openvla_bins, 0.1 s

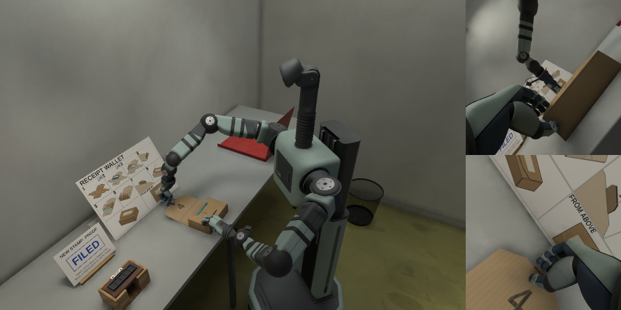R -299 232 1538, 39 86 34, -80 13 58, 20, tips 13 23 105, 18 56 106, 3 56 105, -10 57 102. L -98 302 1376, -52 36 77, 57 82 0, 28, tips 13 -19 105, 18 -60 105, 4 -59 105, -10 -60 102. Base. Camera 1061, -3 -83 -56

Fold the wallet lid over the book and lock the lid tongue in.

128 128 128 128 128 128 64 128 128 128 128 128 128 128 128 128 128 128 128 128 128 128 128 128 128 86 128 128 128 128 128 128 128 128 128 128 128 128 128 128 128
